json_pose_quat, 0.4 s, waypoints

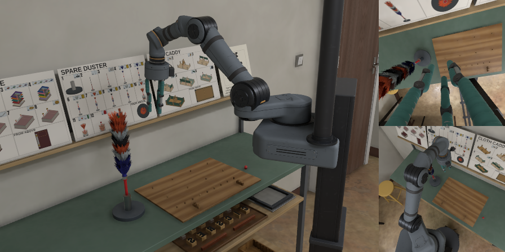R 631 -40 418, 11 0 -99, 10 -99 1, 37. Base. Camera -136 1270 888, 40 -85 -35, -91 -41 -4
{"arm": {"position": [0.631, -0.040, 0.418], "rotation": [0.003, 0.997, 0.051, 0.055], "gripper": 0.037}, "base": [0.000, 0.000, 0.000]}

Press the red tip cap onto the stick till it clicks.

{"arm": {"position": [0.560, -0.144, 0.342], "rotation": [0.034, 0.997, 0.057, 0.047]}}
